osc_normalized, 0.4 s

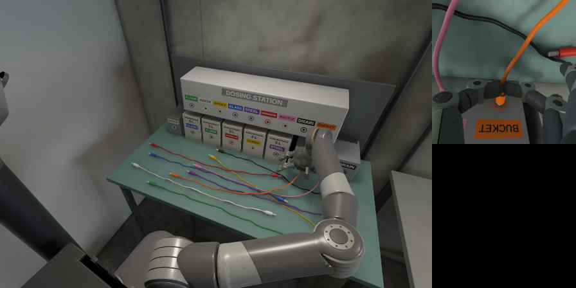R 741 -181 877, 35 12 -93, -20 98 5, 0, tips 0 -14 159, 30 95 176, 0 7 161, -30 94 177. Base. Camera -73 -213 1648, 65 40 -65, 50 -86 -2

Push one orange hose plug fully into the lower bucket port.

[0.009, 0.000, 0.002, 0.000, 0.000, 0.000, 1.00, 0.000, 0.045, -0.039, 0.000, 0.000, 0.000, 0.000, -0.069, -0.077, 0.000, 0.000, 0.000, 0.000, 0.000, 0.000]
